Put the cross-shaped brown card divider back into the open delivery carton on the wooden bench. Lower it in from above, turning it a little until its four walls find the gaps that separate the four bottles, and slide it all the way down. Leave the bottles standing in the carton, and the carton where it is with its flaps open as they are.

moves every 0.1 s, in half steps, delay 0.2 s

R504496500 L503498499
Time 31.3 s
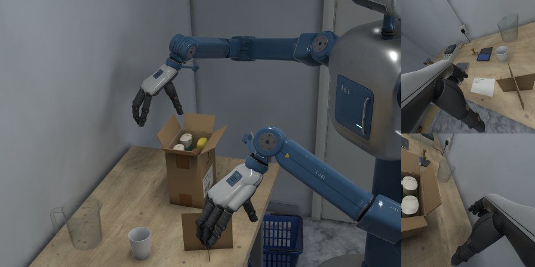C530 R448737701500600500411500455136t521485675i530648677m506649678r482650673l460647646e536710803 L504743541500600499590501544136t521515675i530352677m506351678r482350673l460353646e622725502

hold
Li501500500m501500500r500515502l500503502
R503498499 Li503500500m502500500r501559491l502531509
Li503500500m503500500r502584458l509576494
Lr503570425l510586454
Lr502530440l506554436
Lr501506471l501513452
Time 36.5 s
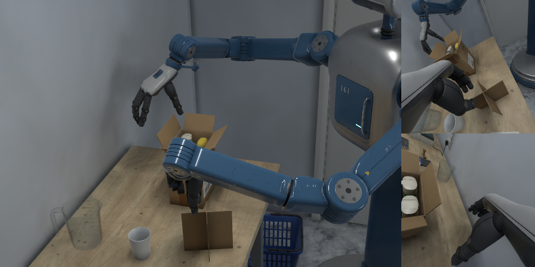C530 R448737701500600500411500455136t521485675i530648677m506649678r482650673l460647646e536710803 L480749576500600500501500400025t522456676i534410678m509410677r486443594l470444585e580716530

L505528498i500504500m500504500
L504524500t499496500i500504500m500504500
L504514500t499496500i500504500m500504500
L504508500t500496500i500504500m500504500
Lt500496500i500505500m500504500
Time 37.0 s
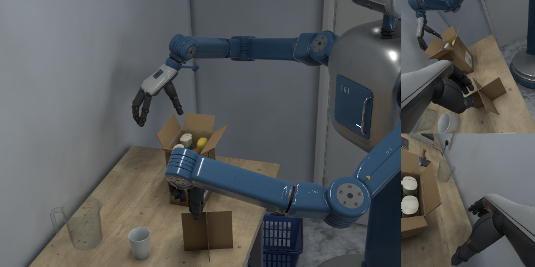C530 R448737701500600500411500455136t521485675i530648677m506649678r482650673l460647646e536710803 L480756576501600500502500400014t521451676i534416678m509416678r486443594l470444585e582720530

Lt500496500i500505500m500504500
Lt500496500i500505500m500504500
Lt500496500i500505500m500504500
Lt500496500i500505500m500504500
Lt500496500m500504500
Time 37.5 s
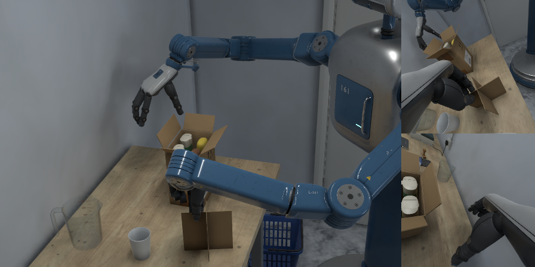C530 R448737701500600500411500455136t521485675i530648677m506649678r482650673l460647646e536710803 L480756576501600500502500400001t521445677i534423678m509422678r486443594l470444585e582720530

Lt500497499i499502499m500501499
Lt501492497i499504498m500502498r500500497l501500497
Lt501487495i498506497m500504497r500500496
Lt501487495m500505497r500500496l501499496
Li498507498m500506498r500500496l501499496
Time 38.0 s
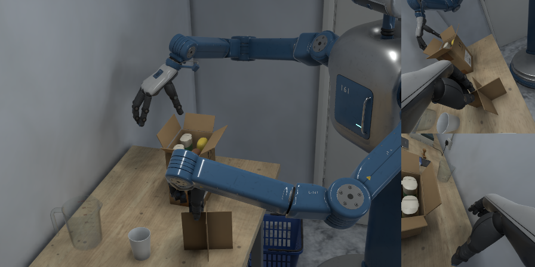C530 R448737701500600500411500455136t521485675i530648677m506649678r482650673l460647646e536710803 L480756576501600500502500400000t522443676i534425678m509423677r486443591l470444582e582720530

Lr500500496
L505496498m499506498r500499496l501499497
Lr500499496l500499497
L505496498
Lt502487496r500499496l500499497
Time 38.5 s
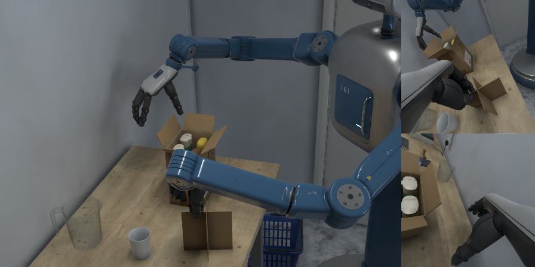C530 R448737701500600500411500455136t521485675i530648677m506649678r482650673l460647646e536710803 L481756576501600500502500400000t521444676i533426678m509424677r486442585l470442577e582720530

hold
Lr499499497l500499497
L503492499r499498498
L504482500
L504462500
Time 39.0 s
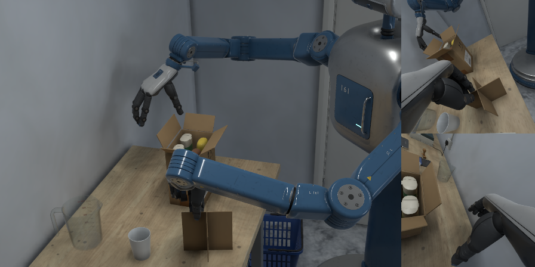C530 R448737701500600500411500455136t521485675i530648677m506649678r482650673l460647646e536710803 L481756575501600500502500400000t521443676i533426678m509424677r486441581l469441573e582720529

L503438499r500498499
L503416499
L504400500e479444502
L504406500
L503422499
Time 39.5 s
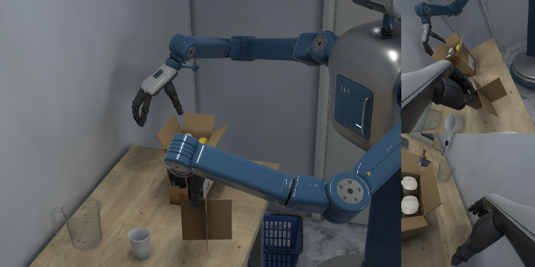C530 R448737701500600500411500455136t521485675i530648677m506649678r482650673l460647646e536710803 L481740576500600500502500400000t521443676i533426678m509424677r486439580l469441573e580712529

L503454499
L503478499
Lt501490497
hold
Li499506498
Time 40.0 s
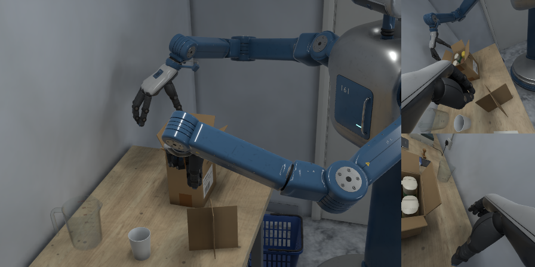C530 R448737701500600500411500455136t521485675i530648677m506649678r482650673l460647646e536710803 L481728576500600500502500400000t522439675i533427678m508427676r486439580l469441573e578706529

hold
L505500498
L513510495t501498499i500500499m500498500r500501502l501501502
L521524492499496502500t500511500i501489500m501488501r500505505l501501505
L528542491499492502500t500519501i500487499m500483501r500503512l502504508
L529550489502488501500t500520501i500485500m500483501r500502510l501502509
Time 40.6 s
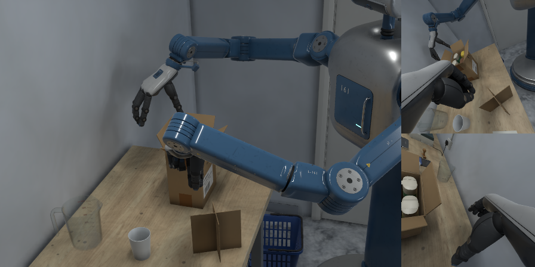C530 R448737702500600500411500455136t521485675i530648677m506649678r482650673l460647646e536710803 L483731575500600500503500400000t522441675i534424678m509423677r486441582l469442575e580709527

L524554491502488501500i500488501
L517550492500490500500r500500503l500500503
L511540496500494500500r500500502l500500502
L507528499t500501501
L504514500
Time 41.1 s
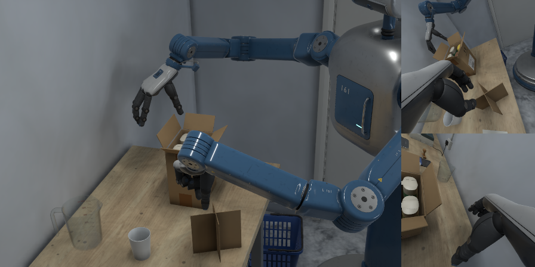C530 R448737701500600500411500455136t521485675i530648677m506649678r482650673l460647646e536710803 L487744573500600500512500401033t522460676i534407678m509406678r486443593l470444584e588719522

hold
hold
hold
L503504499t500495500i500505500m500503501
L503514499t500494500i500506500m500504501
L504526500500498500500t500494500i500507500m500505500e498506504
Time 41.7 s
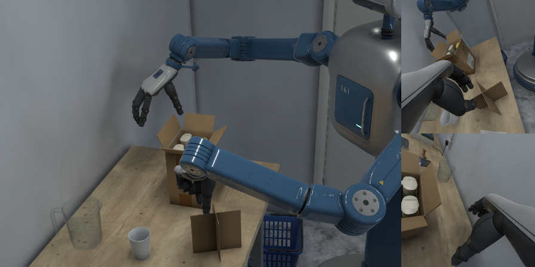C530 R448737701500600500411500455136t521485675i530648677m506649678r482650673l460647646e536710803 L487747573500600500512500401032t522460677i534407678m509406678r486443594l470444585e589720522

L504530500t500495499i500507499m500506499
L504528500t499495500i500507500m500506500
L504526500t499496500i500506500m500505500
L503518499t500496500i500505500m500505500
L503510499t500495500i500506500m500506500
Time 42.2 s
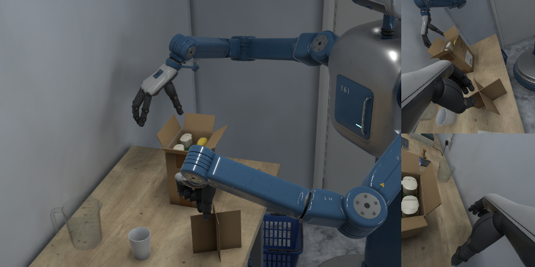C530 R448737701500600500411500455136t521485675i530648677m506649678r482650673l460647646e536710803 L487754573500600500513500401013t521451677i534419678m509415678r486443594l470444585e590723522

L503502499t500495500i500506500m500505500
Lt500495500i500505500m500506500
Lt500495500m500506500
Lt500498499i499503499m500501499
Lt501493497i498505498m500501498r500500498l500500498
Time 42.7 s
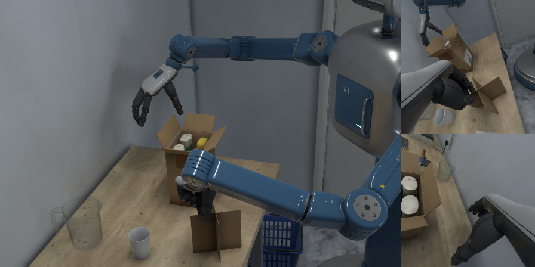C530 R448737701500600500411500455136t521485675i530648677m506649678r482650673l460647646e536710803 L487756573500600500513500401000t521446677i535425679m509424678r486443594l470444585e591724522

Lt501488496i498507497m500503497r500500496l501500496
Lt502487495m500506497r500500496
Li498506498r500500496l501499496
Lr500500496l501499496
Li498507498r500500496
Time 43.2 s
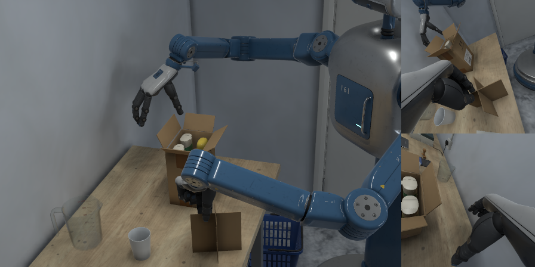C530 R448737701500600500411500455136t521485675i530648677m506649678r482650673l460647646e536710803 L487756573500600500513500401000t521444676i534427678m509424677r486443589l470444581e591724522

L503496499r500499496l500499497
L503488499r500499496l500499497
L503474499
L503448499r499499496l500499497
L503426499
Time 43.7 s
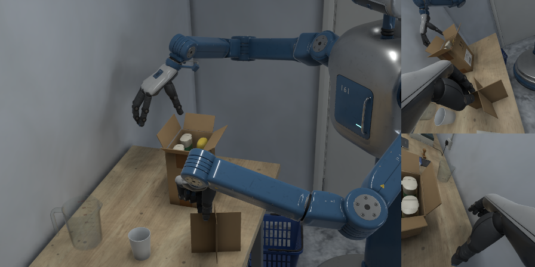C530 R448737701500600500411500455136t521485675i530648677m506649678r482650673l460647646e536710803 L487754573500600500513500401000t521444676i533427678m509424677r486442583l470442575e590723522

L503408499
L504402500r500498499l500499499
L504414500e477450503
L503436499501500498500
L503466499r499498499
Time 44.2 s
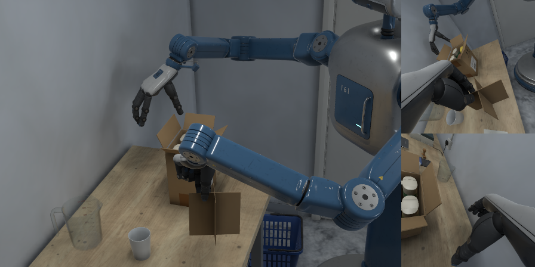C530 R448737701500600500411500455136t521485675i530648677m506649678r482650673l460647646e536710803 L487732573499600500513500401000t521444676i533427678m509424677r486440580l469440573e587713521

hold
hold
hold
hold
L500474509500498500500
L498450519500494500500
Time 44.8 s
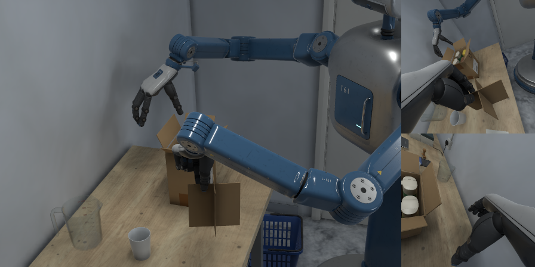C530 R448737701500600500411500455136t521485675i530648677m506649678r482650673l460647646e536710803 L487729573500600500513500401000t521444676i533427678m509424677r485439580l469440572e585710522

L497426531499484502500
L497420536499472502500
L497414536499466502500
L497418534499464502500
L496422538499464502500
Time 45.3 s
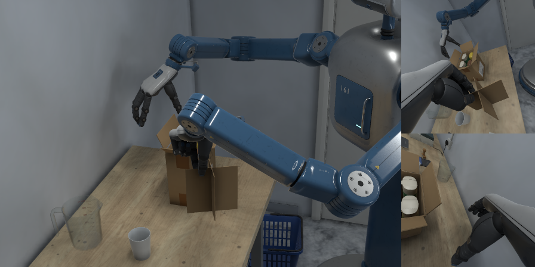C530 R448737702500600500411500455136t521485675i530648677m506649678r482650673l460647646e536710803 L486714580500600500528500404000t521444676i533427678m509424677r485439580l469440572e583703523

L494426541499464502500e489454504
L493428548499464502500e484454510
L494430550499462502500e479454517
L494434557499462502500e477456522
L490438559499464502500
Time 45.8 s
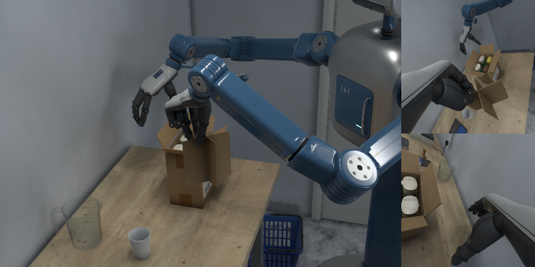C530 R448737701500600500411500455136t521485675i530648677m506649678r482650673l460647646e536710803 L483694591500600498558498418000t521444676i533427678m509424677r485439580l469440572e579691524

L490446566499464502500
L490454570498464504500
L487464576497464503500
L488472578497464503500
L486480582499464502500
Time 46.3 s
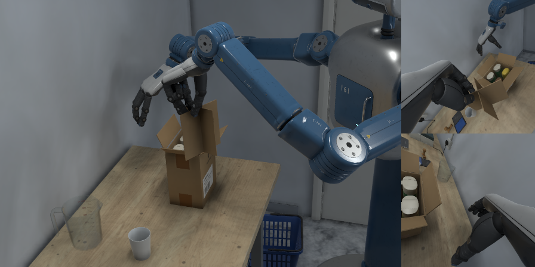C530 R448737701500600500411500455136t521485675i530648677m506649678r482650673l460647646e536710803 L480681608500600498582498442000t521444676i533427678m509424677r485439580l469440572e573679532

L486490584499464502500
L485496590499466502500
L484504596497472503500e460472576
L483520598497482503500m499504498e463482575
L484538592e465502570
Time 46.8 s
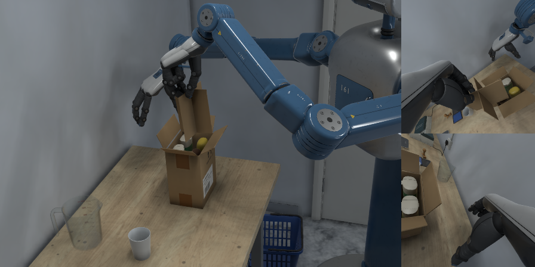C530 R448737701500600500411500455136t521485675i530648677m506649678r482650673l460647646e536710803 L475678630501600497596498471000t521444676i533427678m509424677r485439580l469440572e563670548

L489552567499498502500e476524548
L495558540e487534523
L501556516
L503542503
L504522502
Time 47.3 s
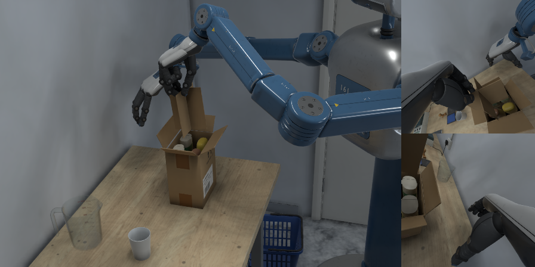C530 R448737702500600500411500455136t521485675i530648677m506649678r482650673l460647646e536710803 L471689648501600495597498477000t521444676i533427678m508424677r485439580l469440572e559674558

L504506502
hold
hold
L503504499501500503500
L503512499503500503500
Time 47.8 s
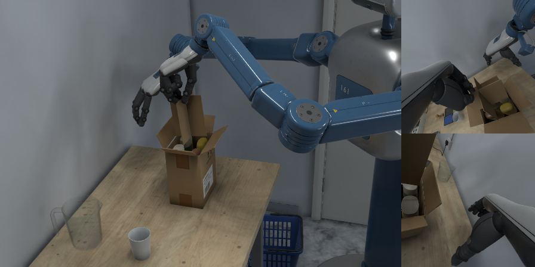C530 R448737702500600500411500455136t521485675i530648677m506649678r482650673l460647646e536710803 L471694649501600496597498477000t521444676i533427678m508424677r485439580l469440572e558676558

L505518498t501488497i499507497m500503499
L505518498
L504518500
L502520501
L501516503
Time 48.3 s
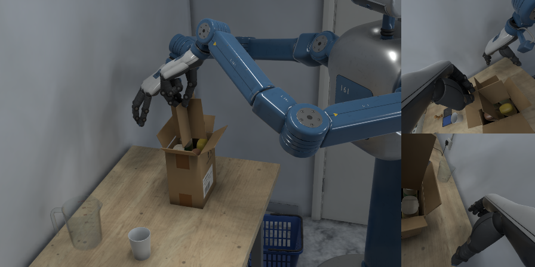C530 R448737701500600500411500455136t521485675i530648677m506649678r482650673l460647646e536710803 L471698649499600497597500477000t521444676i534427678m509423678r485439580l469440572e559680556

L499508506
L499502511i498506498m500505498
L500504513
L505510509501500503500
L509516500503502503500
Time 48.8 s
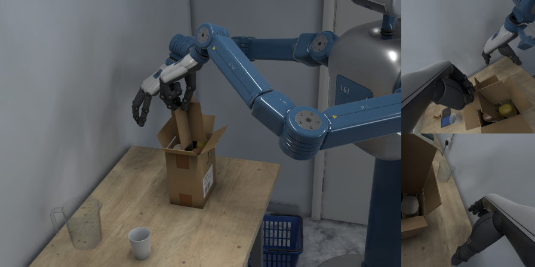C530 R448737701500600500411500455136t521485675i530648677m506649678r482650673l460647646e536710803 L470701650499600497597500477000t520444676i534427678m509423678r485439580l469440572e558681558

R503496499 L514524489506502505500
L516526479510500507500t505489496m499506497
L519532478513498506500
L517538482513500506500
L515552487509500504500e521552470
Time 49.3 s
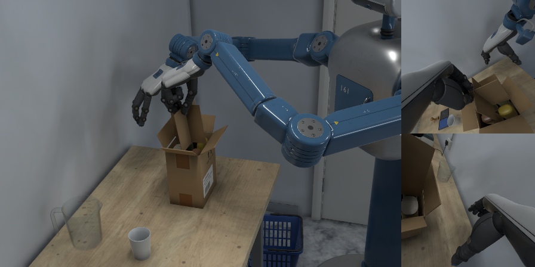C530 R448737701500600500411500455136t521485675i530648677m506649678r482650673l460647646e536710803 L471705648495600502597506477000t519443676i534427678m509423678r485439580l469440572e561689550

R504498502 L511564494505502503500t505492498i498509497m499508497e516550481
L510572502e511548490
L509578504t502490497i498508497m500509496e508548497
L507580503e506544501
L509584504
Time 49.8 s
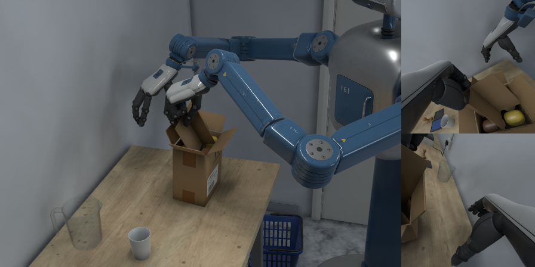C530 R448737701500600500411500455136t521485675i530648677m506649678r482650673l460647646e536710803 L473717646491599508597510477000t520442675i535425679m508421679r485439580l469440572e565699545

L510580502
L510570502
L509564504
L511558505498500504500
hold
